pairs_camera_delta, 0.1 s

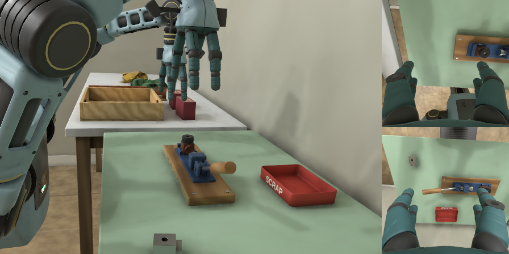R 5 -92 585, -6 96 27, -29 -28 92, 112, tips 19 -66 131, 19 66 131, -19 66 131, -19 -66 131. L -55 -102 927, -6 96 27, 29 28 -92, 112, tips 19 66 131, 19 -66 131, -19 -66 131, -19 66 131. Base. Camera 1186, 6 -96 -27

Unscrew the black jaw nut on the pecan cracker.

R: position x=-1 y=-1 z=-1 rotation rx=+0.1 ry=+0.0 rz=-0.1 | L: position x=-1 y=-1 z=+0 rotation rx=+0.1 ry=+0.0 rz=-0.1 | base forward=+36 left=+9 turn_left=-1.6
